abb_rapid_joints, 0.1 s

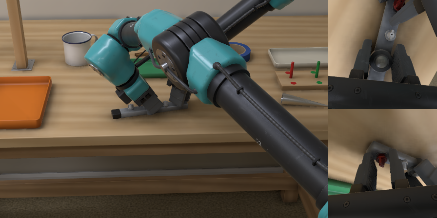R joints -19 60 84 -35 33 -155, 754 -14 33, 23 9 -97, -35 94 0, 22. L joints -7 71 46 19 71 -105, 784 53 27, -17 -59 -79, -96 27 0, 33. Camera -192 767 746, 68 -52 -52, -61 -79 0
T_ROB_R: MoveAbsJ [-18.5,60.2,84.0,-35.3,32.6,-155.0], vmax, fine, tool0;
T_ROB_R: g_MoveTo 22.5;
T_ROB_L: MoveAbsJ [-7.1,71.5,46.3,18.5,71.0,-104.5], vmax, fine, tool0;
T_ROB_L: g_MoveTo 32.8;

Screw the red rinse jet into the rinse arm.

T_ROB_R: MoveAbsJ [-18.9,61.7,79.4,-29.9,39.7,-160.1], vmax, fine, tool0;
T_ROB_L: MoveAbsJ [-7.1,71.5,46.3,18.6,71.0,-104.6], vmax, fine, tool0;
T_ROB_L: g_MoveTo 0.0;
